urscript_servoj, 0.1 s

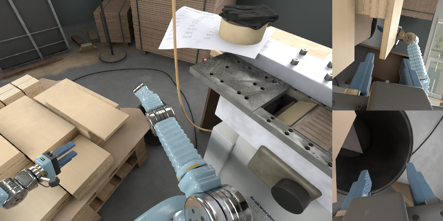R joints 10 86 -27 26 -20 45 -40, 754 -431 71, 28 -40 -87, 59 -64 49, 60. L joints 21 52 11 109 91 47 -80, 578 55 224, 42 -87 -24, 7 -23 97, 44. Torso joints 255. Camera 40 -45 871, 57 -39 -73, -57 -82 0
servoj([0.1740, 1.4981, -0.4666, 0.4595, -0.3420, 0.7803, -0.6928]) # right
rq_move(93) # right
servoj([0.3598, 0.9149, 0.1926, 1.9030, 1.5893, 0.8226, -1.4032]) # left
rq_move(135) # left
set_torso([0.255])

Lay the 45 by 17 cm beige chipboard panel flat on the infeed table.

servoj([0.1750, 1.4996, -0.4662, 0.4566, -0.3417, 0.7819, -0.6935]) # right
servoj([0.3633, 1.1103, 0.2546, 1.7902, 1.7520, 0.8919, -1.5536]) # left
